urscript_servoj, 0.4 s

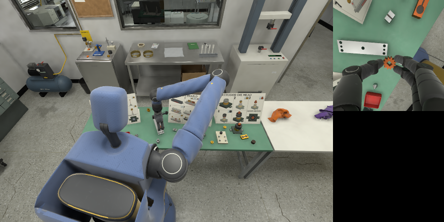R joints 105 20 -113 126 -68 1 -19, 551 -8 925, 0 0 -100, -84 -54 0, 25, tips 0 -24 176, 15 23 178, -15 24 178. Torso joints 719. Base. Camera -201 -302 2012, 64 19 -74, 25 -97 -3
servoj([1.8256, 0.3540, -1.9709, 2.1999, -1.1877, 0.0163, -0.3396])
rq_move(213)
set_thumb([0.000, -0.024, 0.176])
set_index([0.015, 0.023, 0.178])
set_middle([-0.015, 0.024, 0.178])
set_torso([0.719])
set_base([0.000, 0.000, 0.0000])

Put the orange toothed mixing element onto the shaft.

servoj([1.9010, 0.5318, -1.9830, 2.2314, -1.2207, 0.0874, -0.2047])
rq_move(238)
set_thumb([0.000, -0.017, 0.174])
set_index([0.015, 0.018, 0.177])
set_middle([-0.015, 0.019, 0.176])
